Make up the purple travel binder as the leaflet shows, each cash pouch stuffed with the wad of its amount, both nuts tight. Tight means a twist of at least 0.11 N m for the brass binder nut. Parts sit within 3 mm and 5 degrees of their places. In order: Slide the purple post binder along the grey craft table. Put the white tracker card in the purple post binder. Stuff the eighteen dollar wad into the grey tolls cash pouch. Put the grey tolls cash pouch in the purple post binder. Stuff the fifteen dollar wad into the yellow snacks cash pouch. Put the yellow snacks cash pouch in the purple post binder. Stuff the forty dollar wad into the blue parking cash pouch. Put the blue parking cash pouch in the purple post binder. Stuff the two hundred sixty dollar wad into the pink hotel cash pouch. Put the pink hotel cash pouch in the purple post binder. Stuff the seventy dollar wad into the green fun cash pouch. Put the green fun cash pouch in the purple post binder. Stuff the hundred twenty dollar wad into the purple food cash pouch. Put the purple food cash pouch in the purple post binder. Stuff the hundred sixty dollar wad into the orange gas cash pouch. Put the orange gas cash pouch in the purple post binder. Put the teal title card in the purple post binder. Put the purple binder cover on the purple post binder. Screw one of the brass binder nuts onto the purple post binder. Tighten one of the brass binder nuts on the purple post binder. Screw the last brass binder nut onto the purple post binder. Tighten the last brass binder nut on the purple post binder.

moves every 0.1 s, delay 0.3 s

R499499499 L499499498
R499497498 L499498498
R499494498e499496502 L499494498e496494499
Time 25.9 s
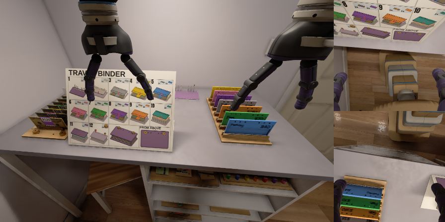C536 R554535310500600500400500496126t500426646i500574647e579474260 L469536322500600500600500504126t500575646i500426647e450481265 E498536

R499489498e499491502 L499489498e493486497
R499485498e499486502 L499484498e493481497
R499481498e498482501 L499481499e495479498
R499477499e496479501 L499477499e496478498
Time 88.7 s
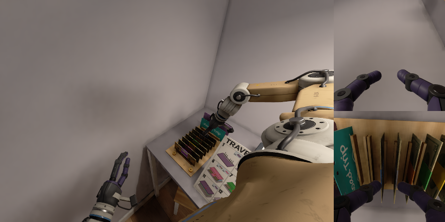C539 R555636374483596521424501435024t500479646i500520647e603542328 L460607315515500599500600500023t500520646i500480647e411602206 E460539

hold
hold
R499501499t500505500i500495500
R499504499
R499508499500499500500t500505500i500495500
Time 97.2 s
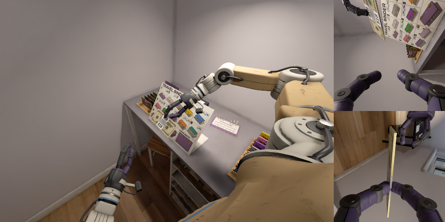C539 R495595360418548469458413474000t500495645i500507646e590545338 L463607327515500599500600500023t500520646i500480647e416601215 E460539

R472512498493523521500
R482507492495528518500
R493504485497531515500
R501503479498532512500
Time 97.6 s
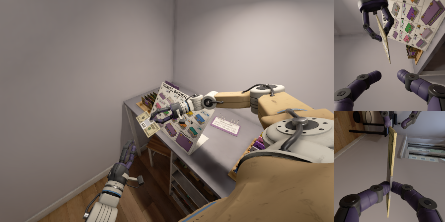C539 R479603364403517481485401492000t500495645i500507646e584561338 L463607329515500599500600500023t500520646i500480647e417600216 E460539

R508504476498530509500
R511504477499525506500
R511504481499518504500
R508502486500512503500
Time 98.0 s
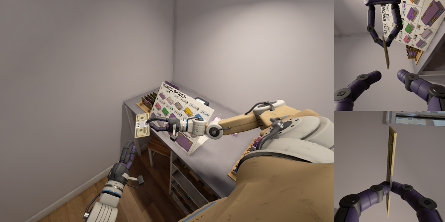C539 R478605358402500522500400499000t500495645i500507646e589571330 L463607329515500599500600500023t500520646i500480647e417600217 E460539

R504500492500506502500
R501499497
hold
hold
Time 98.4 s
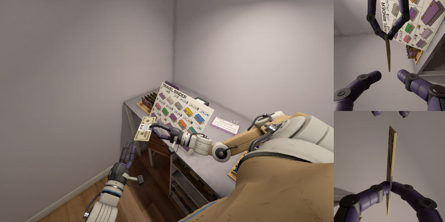C539 R482607353408497540503400499000t500495645i500507646e591577326 L463607329515500599500600500023t500520646i500480647e417600217 E460539

hold
hold
R500498497
hold
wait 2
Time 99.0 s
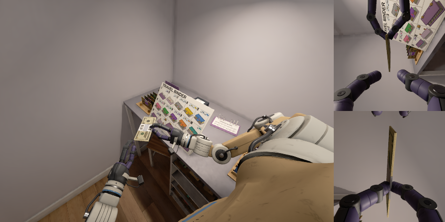C539 R482607353408496540504400499000t500495645i500507646e590577325 L463607329515500599500600500023t500520646i500480647e417600217 E460539

L501498501499499499500t500494500i500505500
L502498504499499498500
L503498508498500497500t500494500i500505500
L503499512498500497500t500494500i500505500
L502499512t500494500i500505500
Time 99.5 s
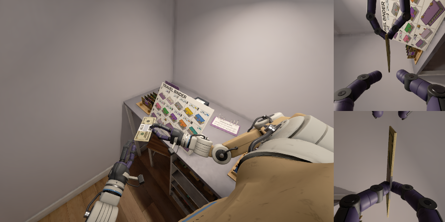C539 R482607353408496540504400499000t500495645i500507646e591577325 L463607330514501599501600499016t500516646i500483647e418600218 E460539

L501499508t500494500i500505500
L501498503t500494500i500505500
Li500505500
Lt500499499i500501499
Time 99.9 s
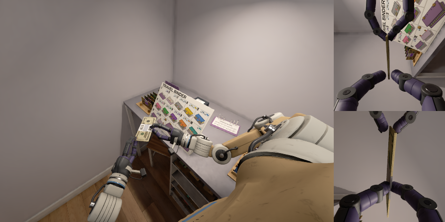C539 R482607353408496540504400499000t500495645i500507646e590577325 L464607335514502599504600497004t500509646i500489647e421599221 E460539

Lt500488493i500519490
Lt500476485i500534478
Lt500469478i500543467
Rt500522487i500465476
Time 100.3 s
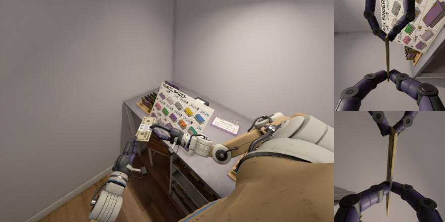C539 R482607353408496540504400499000t500495645i500507646e591577325 L465607336514502599504600497000t500506646i500491646e421599222 E460539

Rt500508497i500486494
Rt500499500i500501500 Lt500471480
Rt500497500i500503500
Rt500495499i500504499
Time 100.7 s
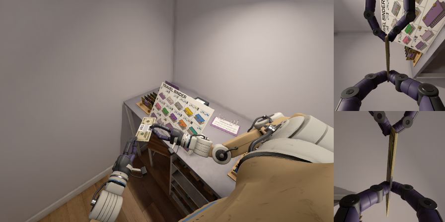C539 R482607353408496540504400499000t500494645i500507646e590577325 L465607336514502599504600497000t500504645i500492646e421599222 E460539

Rt500487500i500512499
Rt500487500i500511500
Rt500492501i500508501
hold
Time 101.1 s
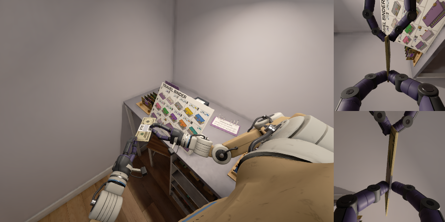C539 R482607353408496540504400499008t500487645i500512646e590577325 L464607336514502599504600497000t500504645i500492646e421599222 E460539

hold
R501499497
R506499495
R513500493500499499500
R523505494500494495500
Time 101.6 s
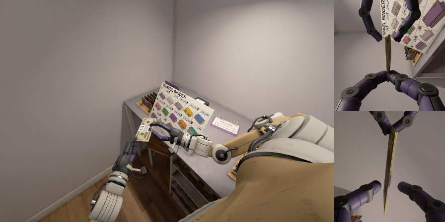C539 R482607353408496540504400499024t500479646i500520647e591577325 L465607336514502599504600497000t500504645i500492646e421599222 E460539

R532513496501488490500
R540520499502481484500
R545523501502475480500
R551522502502473477500
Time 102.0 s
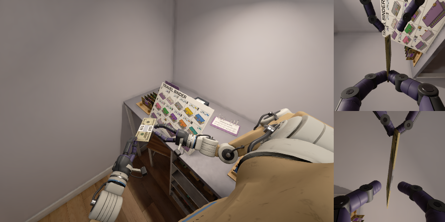C539 R491610351405503532496400499024t500479646i500520647e596569326 L465607336514502599504600497000t500504645i500492646e421599222 E460539

R557518500503473476500
R561512497504474476500
R564507494505475477500
R567500492506478479500
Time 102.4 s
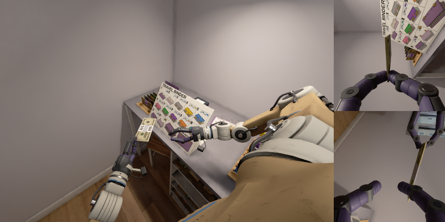C539 R511621351405532498468406489024t500479646i500520647e602550327 L464607336514502599504600497000t500504645i500492646e421599222 E460539

R567495489507481481500
R566492487508484482500
R565490486509487483500e503463488
R565489485509490484500e502463486
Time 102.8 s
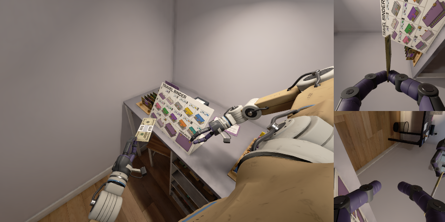C539 R539623348423559476448420468024t500479646i500520647e605534325 L464607336514502599504600497000t500504645i500492646e420599222 E460539

R565490484510492485500
R567492485511493484500
R565495485511495484500
R566498487512497484500
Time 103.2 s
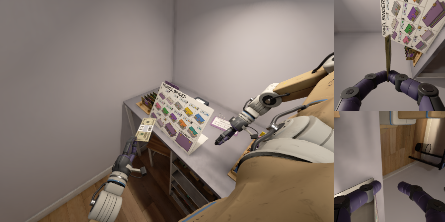C539 R567620342443578476438439451024t500479646i500520647e606518318 L464607336514502599504600497000t500504645i500492646e420599222 E460539

R567502487514498484500
R564508489514499483500
R563513490514500482500
R557516492513500483500
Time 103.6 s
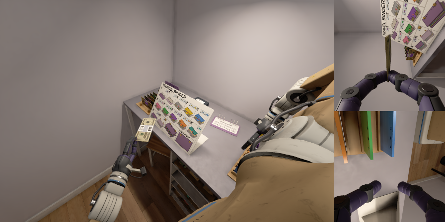C539 R596620338463592489430464439024t500479646i500520647e606507312 L464607336514502599504600497000t500504645i500492646e420599222 E460539

R546516494511500486500
R532512496509500490500
R519508498506500493500
R507503499
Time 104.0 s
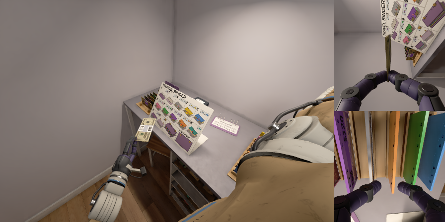C539 R620627336484599506425492435024t500480646i500521647e608508308 L464607336514502599504600497000t500504645i500492646e420599222 E460539

hold
hold
R500499498
hold
